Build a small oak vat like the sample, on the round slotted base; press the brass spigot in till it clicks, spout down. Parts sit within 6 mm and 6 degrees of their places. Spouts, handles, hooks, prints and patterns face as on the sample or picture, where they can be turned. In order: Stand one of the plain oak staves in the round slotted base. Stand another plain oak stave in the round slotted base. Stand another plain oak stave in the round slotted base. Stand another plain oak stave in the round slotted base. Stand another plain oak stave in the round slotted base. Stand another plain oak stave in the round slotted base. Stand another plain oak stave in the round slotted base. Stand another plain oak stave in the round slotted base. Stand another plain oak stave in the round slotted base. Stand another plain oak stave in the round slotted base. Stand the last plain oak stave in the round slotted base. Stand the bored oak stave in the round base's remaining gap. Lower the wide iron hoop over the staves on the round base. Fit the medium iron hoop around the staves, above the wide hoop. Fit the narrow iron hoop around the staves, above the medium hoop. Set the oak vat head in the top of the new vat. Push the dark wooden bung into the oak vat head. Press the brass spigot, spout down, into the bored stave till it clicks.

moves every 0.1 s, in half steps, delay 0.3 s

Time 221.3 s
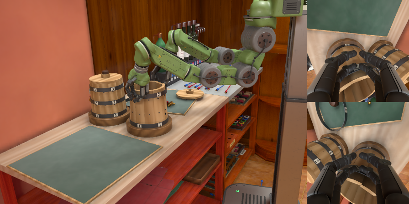C521 R502614625461592502583536457005t518490647i518511646m482511647r482490646e592588650 L474613571477592531417465543005t519510646i518490647m482489646r482510647e557590567

Lm500501501
R501494493r500499500 L506500511
R507494496499500507500 L511504514504500504500
R513492499501498513500m500498499 L516506518507500510500
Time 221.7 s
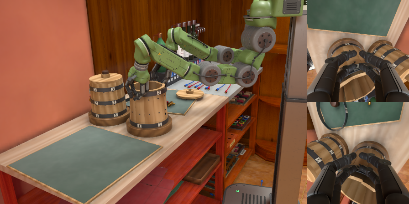C521 R502613625462592502583535457005t518490647i518511646m482511648r482489647e592586650 L475611571477592531417465543005t519510646i518490647m482489646r482511647e557589567

R507492501 L511504520507500510500
R496494501500498506500 L502498518
R484496496m500499499 L490498513
R483498489 L487502507r500498499
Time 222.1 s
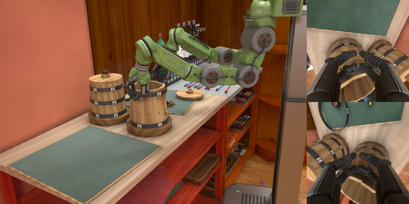C521 R503613625459591504582539458005t518490647i518511646m482510647r482489647e594589651 L475613571474591532418462542005t519510646i518490647m482490647r482511647e559592567

R489498480 L493502499
R498496476m500498499 L503500494
R508496477 L511496497m500500499
R514494483r500500501 L517496500
